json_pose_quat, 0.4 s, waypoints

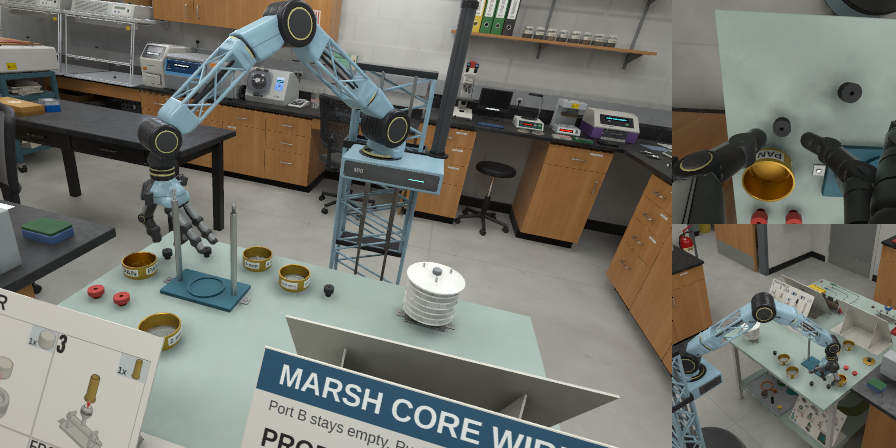R 674 -477 65, 0 -1 -100, 3 100 -1, 40, tips 0 -33 176, 30 121 160, 0 30 178, -30 124 157. Base. Camera 1526 151 619, -89 -17 -43, -24 96 11
{"arm": {"position": [0.674, -0.477, 0.065], "rotation": [0.001, 0.015, 1.000, -0.003], "gripper": 0.040, "thumb": [0.000, -0.033, 0.176], "index": [0.030, 0.121, 0.160], "middle": [0.000, 0.030, 0.178], "ring": [-0.030, 0.124, 0.157]}, "base": [0.000, 0.000, 0.000]}

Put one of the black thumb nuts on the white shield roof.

{"arm": {"position": [0.674, -0.478, 0.034], "rotation": [0.002, 0.015, 1.000, -0.003], "thumb": [0.000, -0.032, 0.176], "index": [0.030, 0.125, 0.156]}}
